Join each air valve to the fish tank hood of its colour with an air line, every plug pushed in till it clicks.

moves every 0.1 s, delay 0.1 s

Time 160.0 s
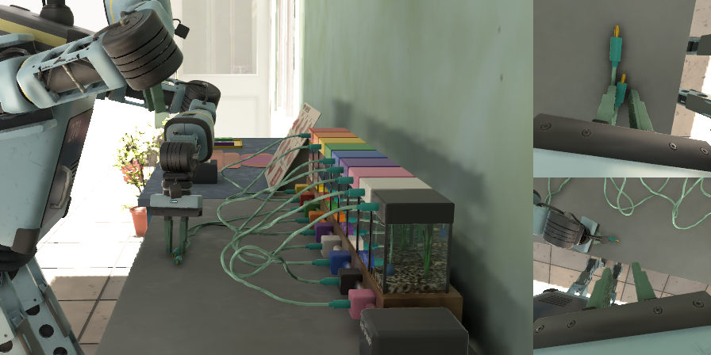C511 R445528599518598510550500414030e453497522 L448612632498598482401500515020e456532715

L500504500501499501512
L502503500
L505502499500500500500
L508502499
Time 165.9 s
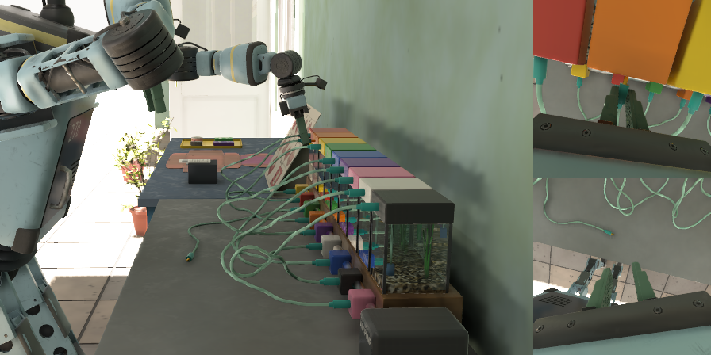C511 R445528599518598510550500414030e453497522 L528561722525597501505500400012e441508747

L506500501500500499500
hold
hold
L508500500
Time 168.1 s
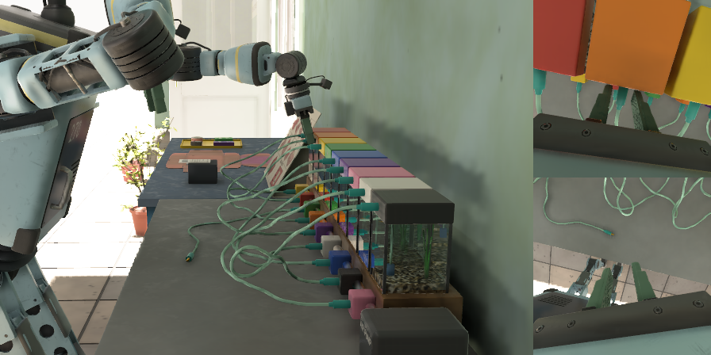C511 R445528599518598510550500414030e453497522 L531561722525597501505500400030e442507745

L492488498500501500500
L485477494500503500500
L475475479500510499500
L466478462500519499500
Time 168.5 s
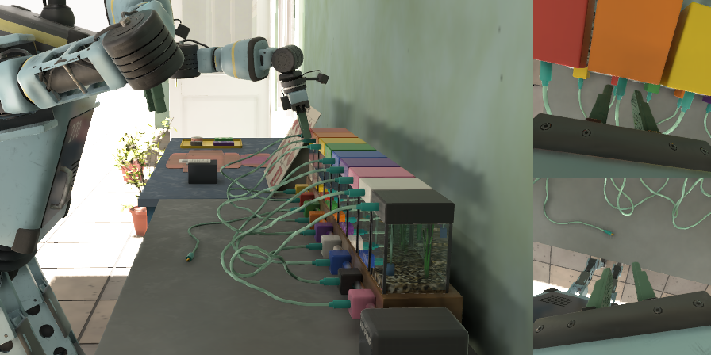C511 R445528599518598510550500414030e453497522 L526554720526597500501500400030e438504749

L464479453499524499500e487490511
L464480449499525499500e493490505
L464493447500526500500e497496502
L464508446500527500500e501504500
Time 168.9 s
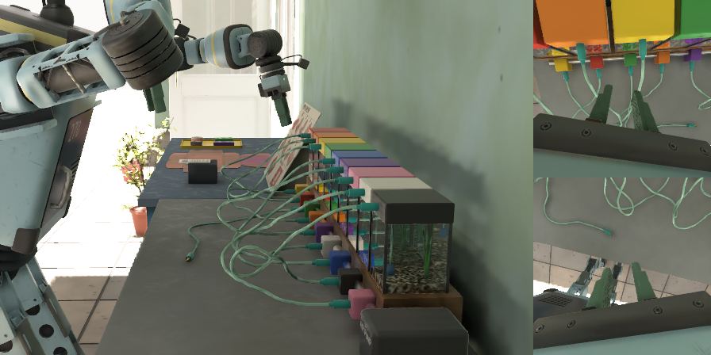C511 R445528599518598510550500414030e453497522 L510545699527596491466500406030e434501753

L465519447499527499500e504508498
L466527449499527499500e507510495
L467532450499526500500e510513492
L468533451498525500500e513514488
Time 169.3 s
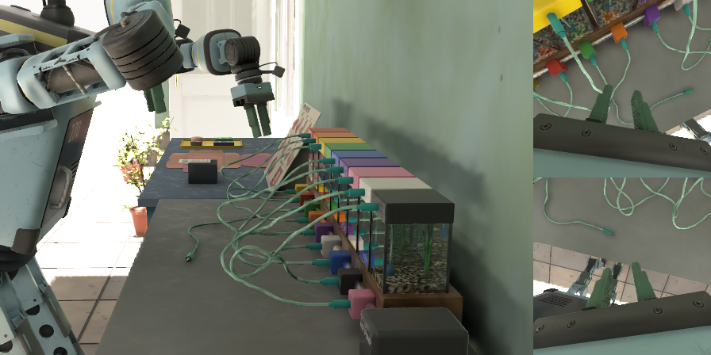C511 R445528599518598510550500414030e453497522 L494555677522596480432501427030e437505750

L469535453498524500500
L469537455499523500500
L470537455499523499500
L470538455499523499500
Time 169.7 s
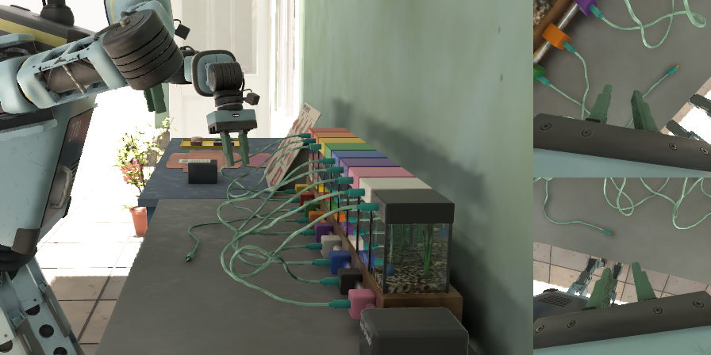C511 R445528599518598510550500414030e453497522 L480570656513595472410500456030e445513742

L470538455499523500500
L470538456498523500500e518521468
L471538457498523500500
L473536460499521500500
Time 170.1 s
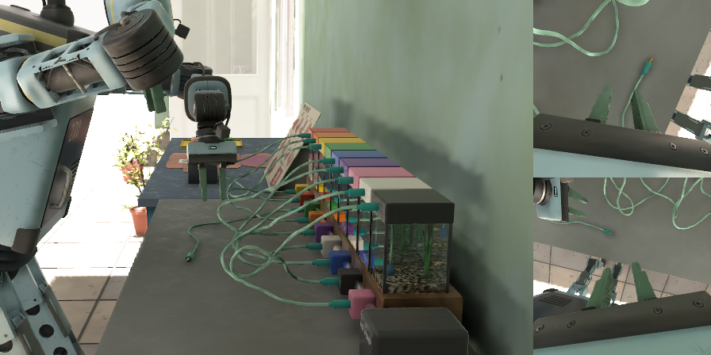C511 R445528599518598510550500414030e453497522 L466587636503594467400500491030e453524728

L479531469499517500500
L485525480499512500500
L492514490499506500500
L498504497
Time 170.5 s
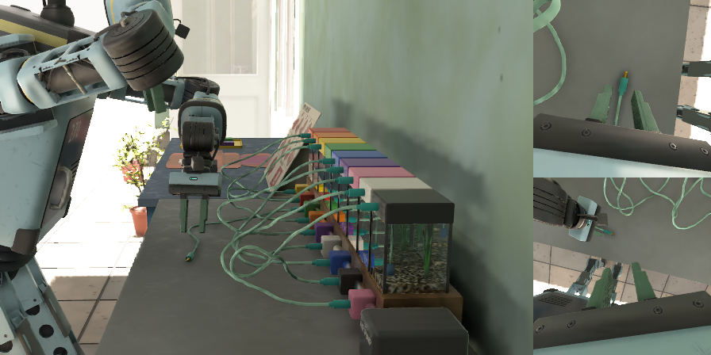C511 R445528599518598510550500414030e453497522 L457600624495594466401499514030e455531719

hold
hold
L500509500500498500500
L500518499500497500500
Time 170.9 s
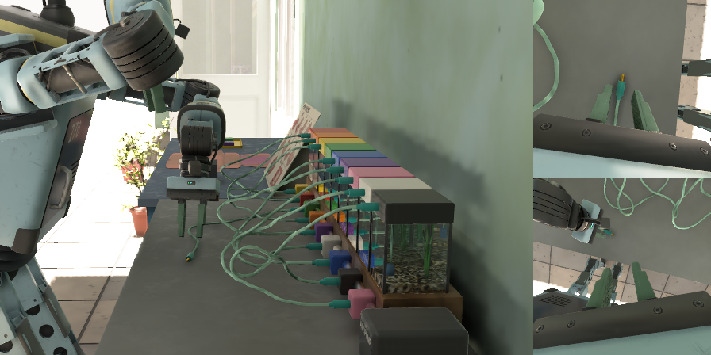C511 R445528599518598510550500414030e453497522 L457601624495594466401500513030e455532719

L499521499
L500519500
L500517501e499506497
L501514501
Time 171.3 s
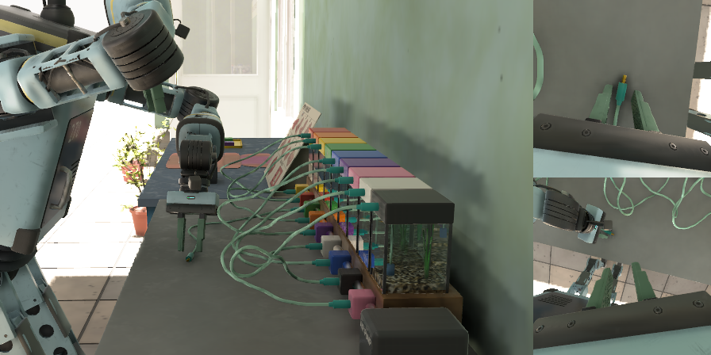C511 R445528599518598510550500414030e453497522 L457610624495594466401499512030e454537717

L500508500
hold
hold
hold
L501500500500499500470
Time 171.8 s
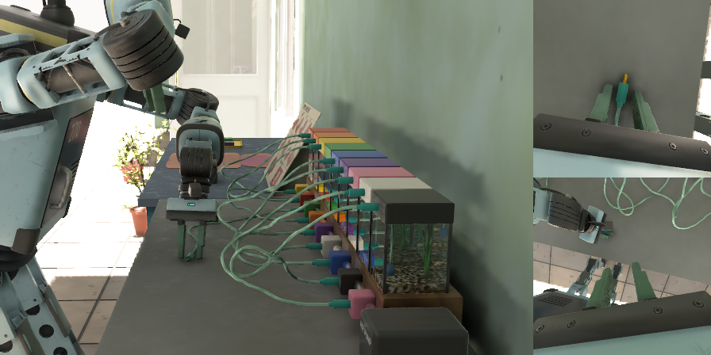C511 R445528599518598510550500414030e453497522 L457612624496594466401500512030e454538717

hold
L500500500
hold
hold
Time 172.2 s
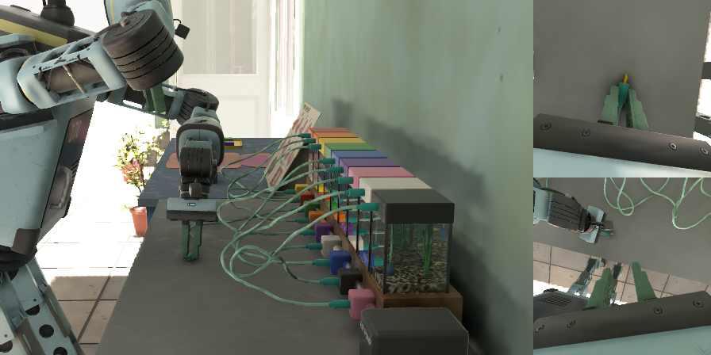C511 R445528599518598510550500414030e453497522 L457612624496594465401500511012e454538717

hold
L503486502500498500500
L507470506500493500500
L518460516501483500500
L529456526501474500500
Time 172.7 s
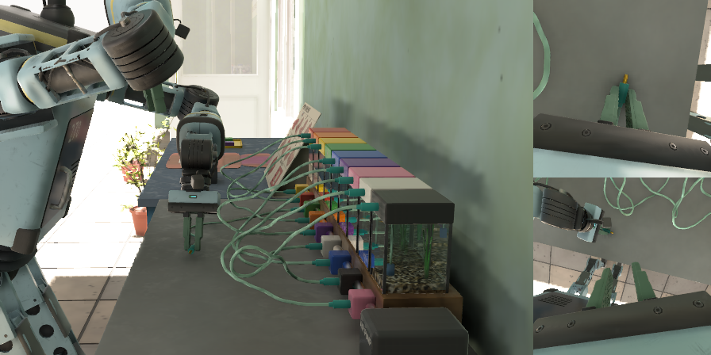C511 R445528599518598510550500414030e453497522 L460604626499594466400500502012e454532722

L536456531500468500500e493473527
L539459533500465500500e492474525
L540462533500465500500e493478520
L541464532500465500500e494480514
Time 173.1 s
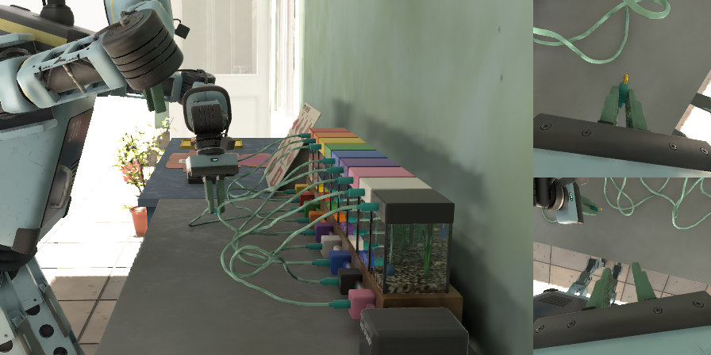C511 R445528599518598510550500414030e453497522 L476585640515594470411500454012e451521733

L543466531500465500500e496481508
L546468529500465500500e499482502
L548473527500464500500e504485495
L551474525500464500500e507485488
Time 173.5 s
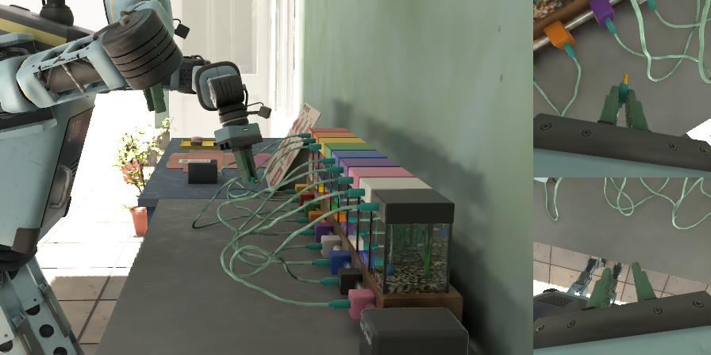C511 R445528599518598510550500414030e453497522 L496570653528594482447499415012e450513734

L553476523500465500500
L554478521501468500500
L546488515501476500500
L535495509500484499500
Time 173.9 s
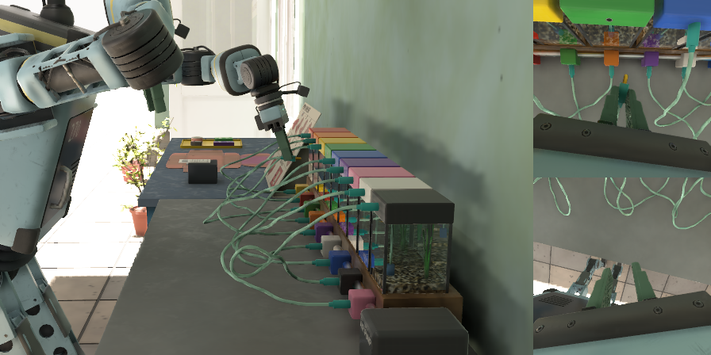C511 R445528599518598510550500414030e453497522 L519561662532595498495500400012e455509724

L520499504500492499500
hold
hold
hold
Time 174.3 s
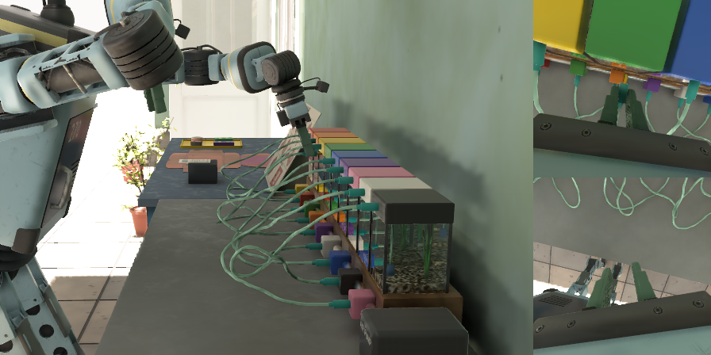C511 R445528599518598510550500414030e453497522 L526560664533594501506499400012e456509721

hold
hold
L503501503
L506501507
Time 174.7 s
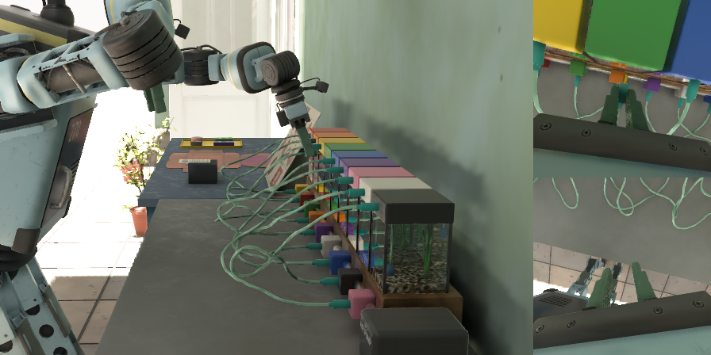C511 R445528599518598510550500414030e453497522 L526560664533594501506500400012e456510721

L507500506
L507500502
L506500500
L506500500
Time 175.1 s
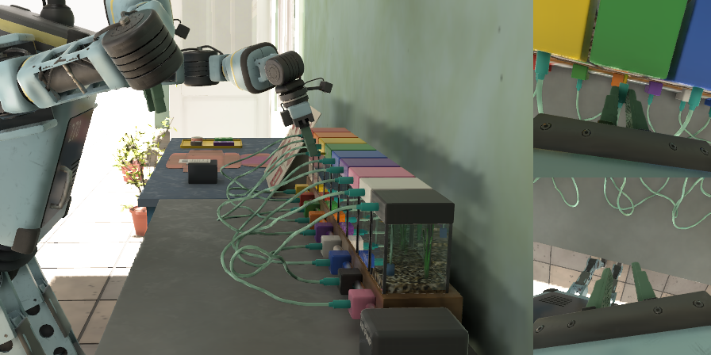C511 R445528599518598510550500414030e453497522 L529560666533594501506500400012e456510720

L507499500500500499500
L508500501e501496496
L506500500e501496497
L503500500500500499500
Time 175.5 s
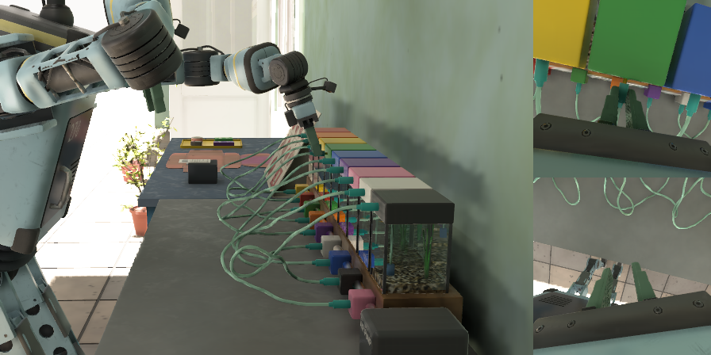C511 R444528599518598510550500414030e453497522 L532560666534594501506500400012e457509719

hold
hold
L509499500
L515499501500500498500
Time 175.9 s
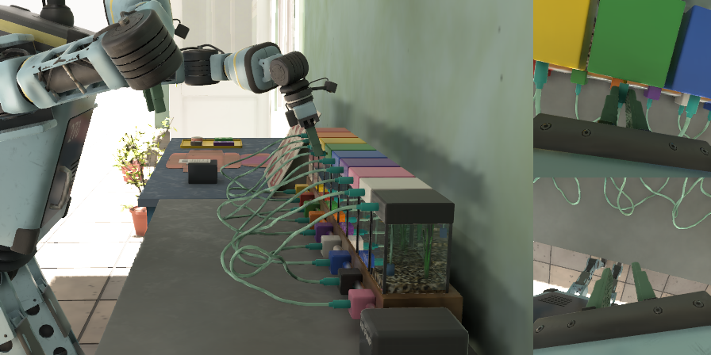C511 R444528599518598510550500414030e453497522 L532560666534594501505500400012e457509718

L515500501501500495500
L517500501501500492500
L518499501
L517499501499500496500
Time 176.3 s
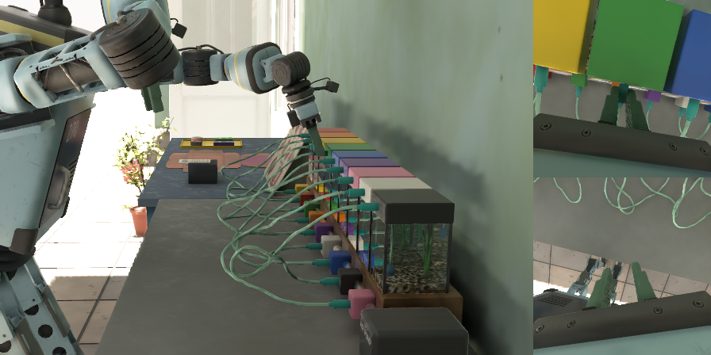C511 R443528599519598510550499414030e453497522 L533560666535594503505501400012e457510716

L513499501499500497500
L509499501
L508499501
L508499500500500497500
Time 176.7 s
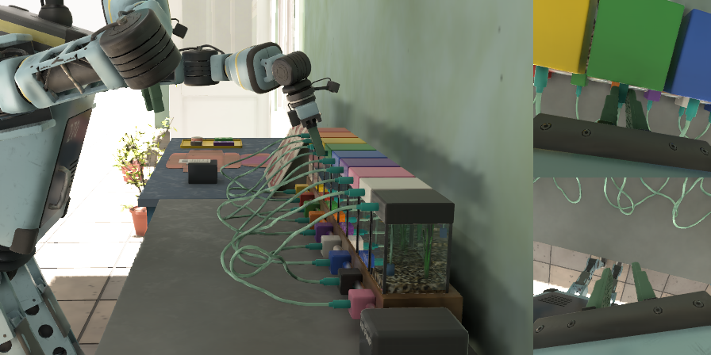C511 R444528599518598510550500414030e453497522 L533560666534594502505500400012e457510717

hold
hold
L505500500499500499500
L501500500499500500518
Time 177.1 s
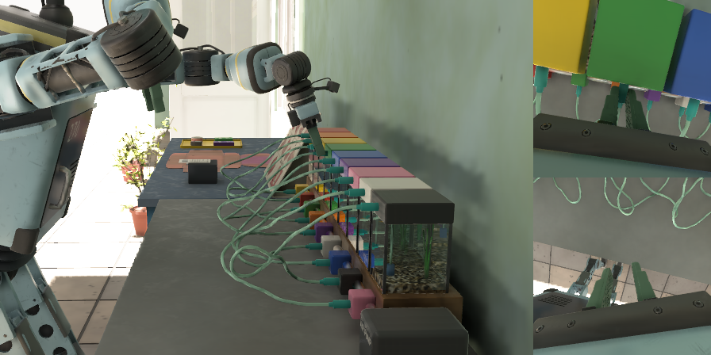C511 R444528599518598510550500414030e453497522 L533560666534594502505500400012e457510717

hold
L500501499
hold
L497497500
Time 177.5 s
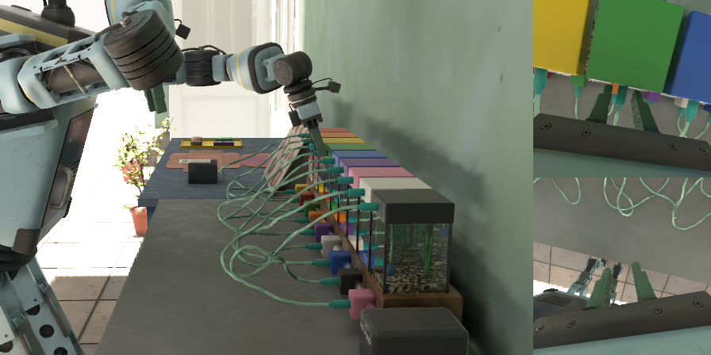C511 R445528599518598510550500414030e453497522 L533560666534594501505500400030e457510718

L492488500
L484478499
L470471497e491481518
L456468497
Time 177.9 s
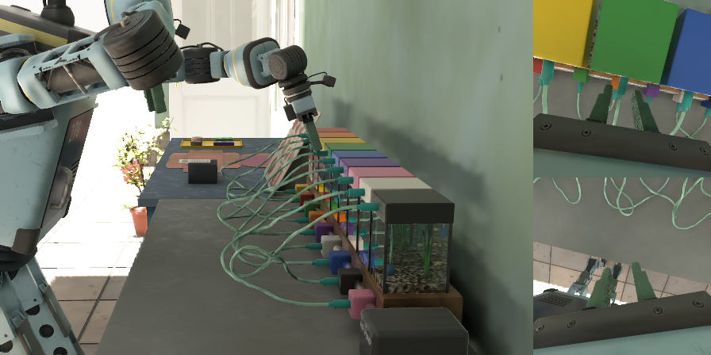C511 R445528599518598510550500414030e453497522 L528554665534594501505500400030e455505723

L449469497
L448474496
L456479497
L467485498e492488510
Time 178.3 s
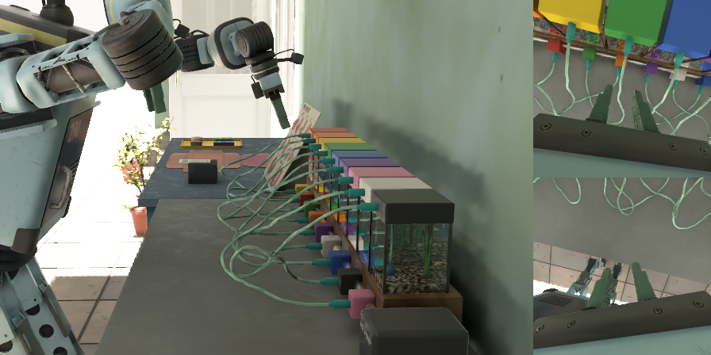C511 R445528599518598510550500414030e453497522 L506541664535594501505500400030e450499732

L482493499
hold
L500500499
hold
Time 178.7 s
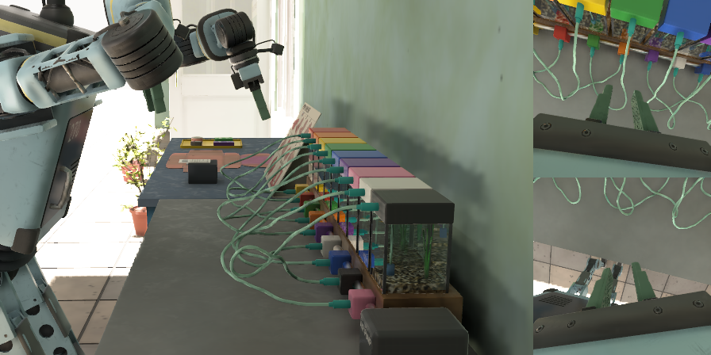C511 R445528599518598510550500414030e453497522 L500538664534594502505500400030e448497733

hold
hold
hold
hold
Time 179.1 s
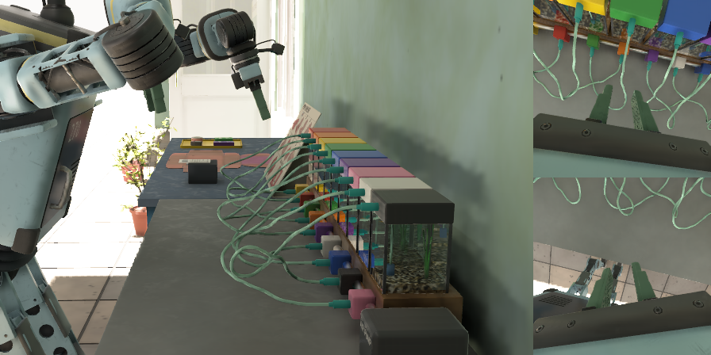C511 R445528599518598510550500414030e453497522 L500538664534594502505500400030e448497733

hold
hold
hold
hold
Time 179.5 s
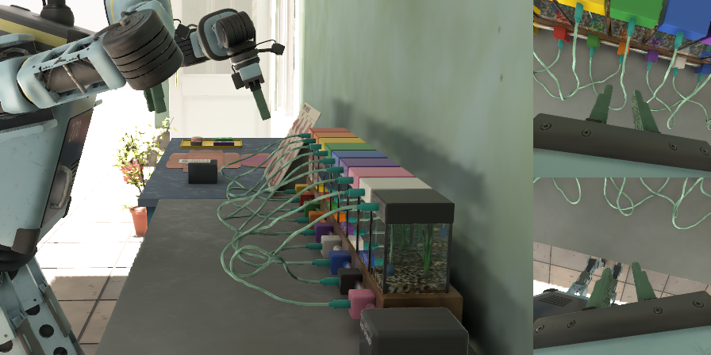C511 R445528599518598510550500414030e453497522 L500538664534594502505500400030e448497733

done
